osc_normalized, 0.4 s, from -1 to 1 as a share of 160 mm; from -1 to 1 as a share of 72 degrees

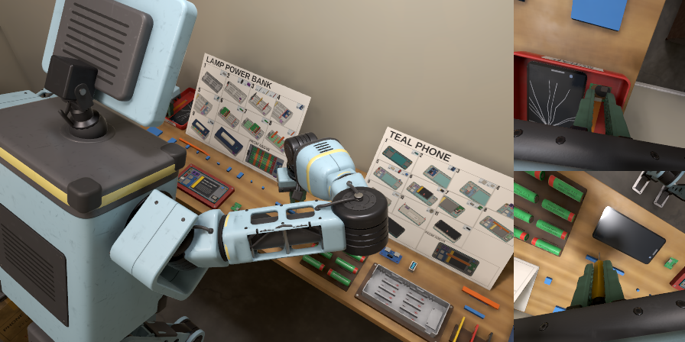R 428 -289 138, 1 1 -100, -65 76 0, 13. L 595 388 17, -5 0 -100, 0 100 0, 16. Base. Camera -218 -632 1075, 54 40 -75, 59 -81 -1

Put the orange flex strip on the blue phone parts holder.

[0.000, 0.000, 0.000, 0.000, 0.000, 0.000, 1.00, 0.068, -0.002, 0.008, -0.001, -0.041, -0.001, 0.72, 0.000, 0.000, 0.000]
